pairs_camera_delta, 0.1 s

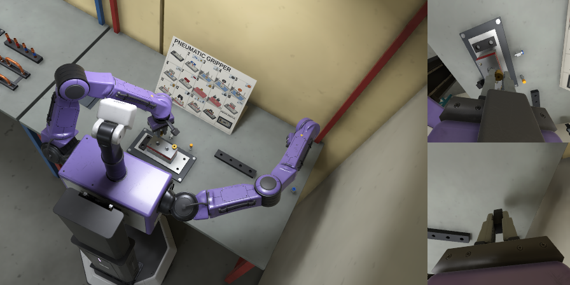R 345 42 1678, -13 45 88, 98 21 4, 19. L -220 -43 1571, -13 45 89, 85 -41 33, 19. Base. Camera 1547, 13 -45 -88

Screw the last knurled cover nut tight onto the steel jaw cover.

R: position x=+0 y=-1 z=+0 rotation rx=+0.0 ry=+0.1 rz=+0.0 grip=-19 | L: position x=-36 y=+24 z=-6 rotation rx=+2.0 ry=-7.6 rz=-14.8 grip=-19 | base forward=+0 left=+0 turn_left=+0.0
